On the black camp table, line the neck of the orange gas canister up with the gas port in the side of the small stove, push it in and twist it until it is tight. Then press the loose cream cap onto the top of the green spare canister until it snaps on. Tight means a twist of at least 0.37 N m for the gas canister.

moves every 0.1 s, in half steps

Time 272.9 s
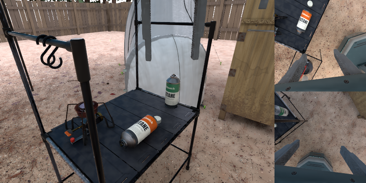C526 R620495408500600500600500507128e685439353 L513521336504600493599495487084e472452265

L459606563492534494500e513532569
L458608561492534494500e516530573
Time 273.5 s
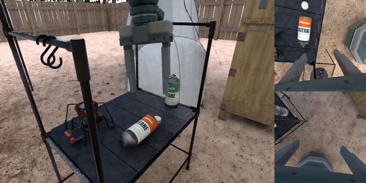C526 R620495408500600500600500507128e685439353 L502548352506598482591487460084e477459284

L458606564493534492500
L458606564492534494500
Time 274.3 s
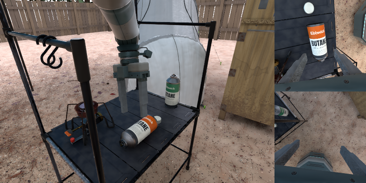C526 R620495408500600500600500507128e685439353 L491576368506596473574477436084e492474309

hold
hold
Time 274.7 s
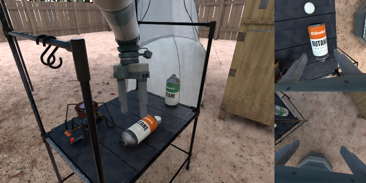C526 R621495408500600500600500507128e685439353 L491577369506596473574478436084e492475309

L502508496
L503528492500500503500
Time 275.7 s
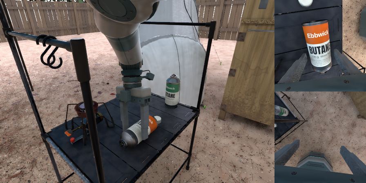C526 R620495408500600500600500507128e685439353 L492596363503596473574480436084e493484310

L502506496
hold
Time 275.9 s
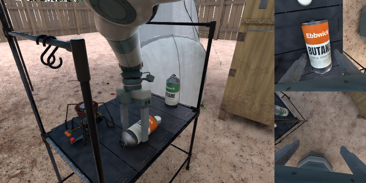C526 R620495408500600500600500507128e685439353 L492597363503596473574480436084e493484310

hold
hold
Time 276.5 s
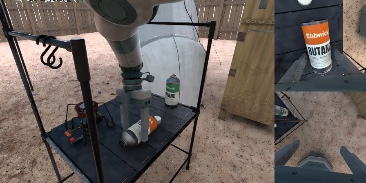C526 R620495408500600500600500507128e685439353 L492597363503596473574480436084e493484310

hold
hold
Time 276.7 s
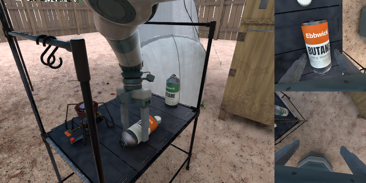C526 R620495408500600500600500507128e685439353 L492597363503596473574480436084e493484310

hold
L502496499501500502460
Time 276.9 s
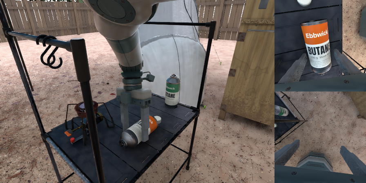C526 R620495408500600500600500507128e685439353 L492597363503596473574480436084e493484310

L502496499501500502460
L502498499500500500460
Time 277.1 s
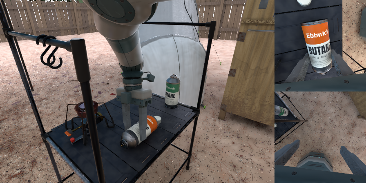C526 R620495408500600500600500507128e685439353 L492597363503596474574480436064e493484309

L500496500500500500490
L500488503501502502490
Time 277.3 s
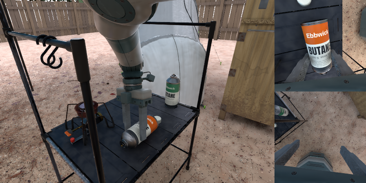C526 R620495408500600500600500507128e685439353 L492597363503596473574480436065e493484309

L498474507505502506490
L492462531512504514500
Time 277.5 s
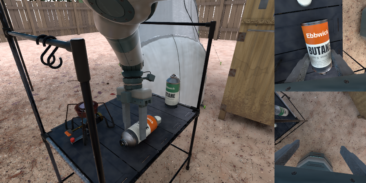C526 R620495408500600500600500507128e685439353 L492596363502597474574482435065e492483309

L484462567521506521500
L479464604528506529500
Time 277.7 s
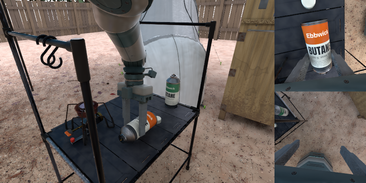C526 R620495408500600500600500507128e685439353 L491593367496598479574489434065e492481309

L476468627529506533500
L473468633530506537500
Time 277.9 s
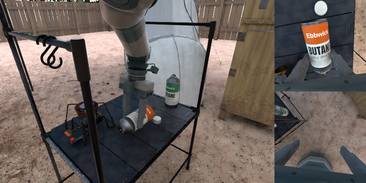C526 R621495408500600500600500507128e685439353 L489591377487598487573501432065e495480313

L468470627531504539500
L458476616530502540500
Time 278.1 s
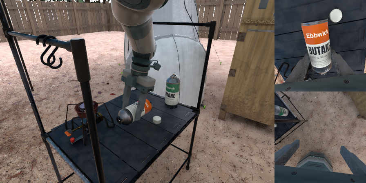C526 R621495408500600500600500507128e685439353 L486589389476597495571514431065e499480317

L446484606528500542500
L430498596524500543500e563554548
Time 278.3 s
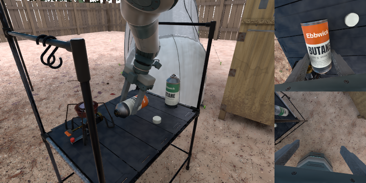C526 R620495408500600500600500507128e685439353 L482587398466594503569527433065e504481321

L416512587520498541500
L415522561515496535500
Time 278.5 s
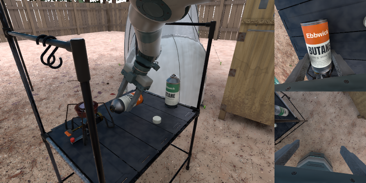C526 R620495408500600500600500507128e685439353 L476588406455589508566539435065e509486325

L429528525508496525500
L451522495505498514500
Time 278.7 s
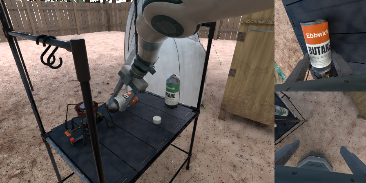C526 R620495408500600500600500507128e685439353 L469591409448585510563546438065e515492328

L471512485
hold
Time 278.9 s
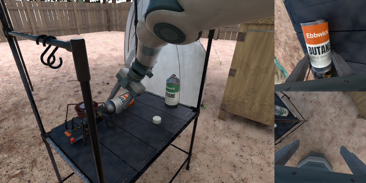C526 R620495408500600500600500507128e685439353 L466593408446583511562548438065e515494328

L498498494
hold
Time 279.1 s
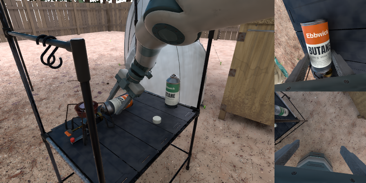C526 R620495408500600500600500507128e685439353 L465593408445583511562548438065e514494327

L503496497
hold
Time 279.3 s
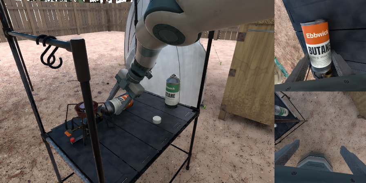C526 R621495408500600500600500507128e685439353 L465593408445583511562548438065e514494327

hold
hold
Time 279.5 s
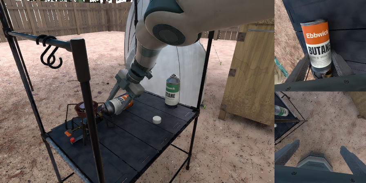C526 R620495408500600500600500507128e685439353 L465593408445583511562548438065e514494327

L502494496
hold
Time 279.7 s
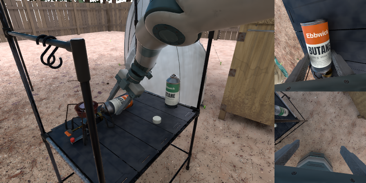C526 R620495408500600500600500507128e685439353 L465594408445583511562548438065e514494327

L502492496
hold
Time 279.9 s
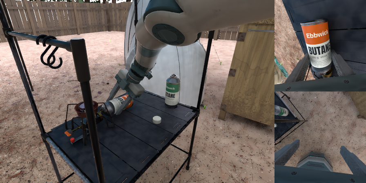C526 R620495408500600500600500507128e685439353 L465593408445583511562548438065e514494327

hold
L503494497
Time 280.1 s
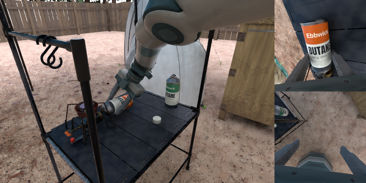C526 R620495408500600500600500507128e685439353 L465593408445583511562548438065e514494327

L503496497
L500500494507500496500
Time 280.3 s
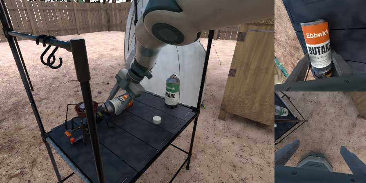C526 R620495408500600500600500507128e685439353 L465593408445583511562548438065e514494327

L499506490512500492500
L494508484516500488500
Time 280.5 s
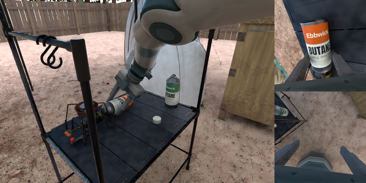C526 R620495408500600500600500507128e685439353 L465594407447584513563549439065e512493326

L493508480515500487500
L491504478
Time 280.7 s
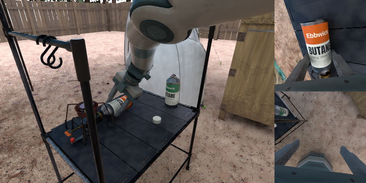C526 R620495408500600500600500507128e685439353 L464595406450585517564549442065e507492322

L490500480
L490496482
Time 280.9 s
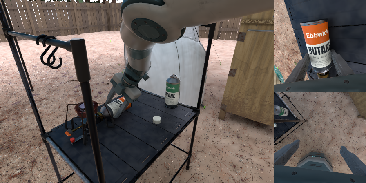C526 R620495408500600500600500507128e685439353 L464596404452586518565549442065e505492320

L487494482
L492494485
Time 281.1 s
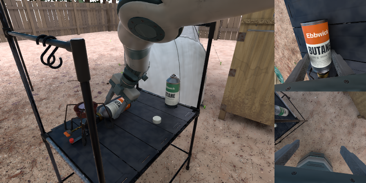C526 R621495408500600500600500507128e685439353 L463596403452586518565549442065e504491319

hold
L500496497493500492500
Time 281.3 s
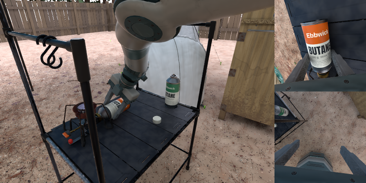C526 R620495408500600500600500507128e685439353 L462596402452586518566549443065e503491318

L508496501485500483500
L520496496482508479500
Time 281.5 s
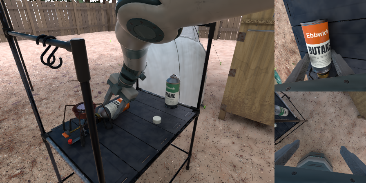C526 R620495408500600500600500507128e685439353 L462596402455588515568544441065e504492319

L531496486480516480500
L536496477481522482500
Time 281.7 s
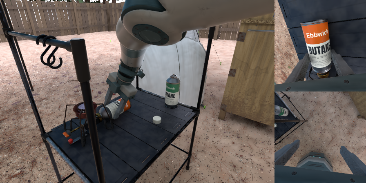C526 R620495408500600500600500507128e685439353 L464596402461591512568537436065e505493320

L537496470481524482500
L536496468480524483500
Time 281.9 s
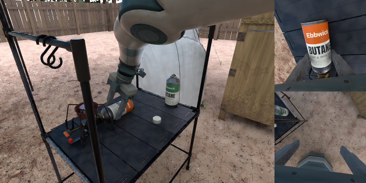C526 R620495408500600500600500507128e685439353 L467596400467594509565530430065e504492319

L536496466480524483500
L535494467480524483500
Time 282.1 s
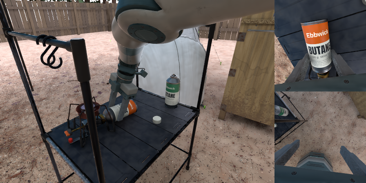C526 R621495408500600500600500507128e685439353 L470596397473596506561522424065e503492318

L533496465480522486500
L524494473484516490500
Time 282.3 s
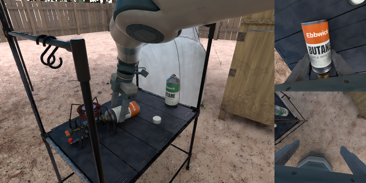C526 R621495408500600500600500507128e685439353 L472596395477597502556515419064e502492318

hold
L506494492496504498500
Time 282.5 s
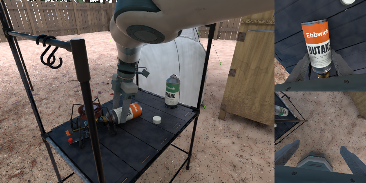C526 R620495408500600500600500507128e685439353 L474596393480598499554511416064e502492318

hold
hold
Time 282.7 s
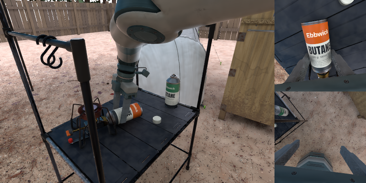C526 R620495408500600500600500507128e685439353 L474596393480598499553510416064e502492318

L502494499
L502496499500500500510
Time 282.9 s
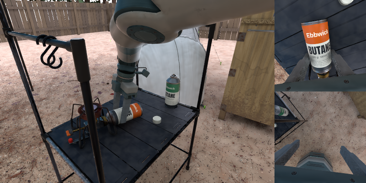C526 R620495408500600500600500507128e685439353 L474596393480598499553510416064e502492318

hold
hold
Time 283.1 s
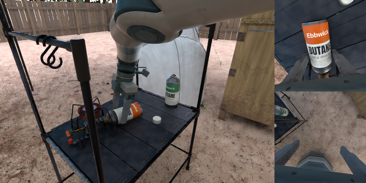C526 R620495408500600500600500507128e685439353 L474596393480598499553510416074e502492318

hold
L500498497504500505500e500494503
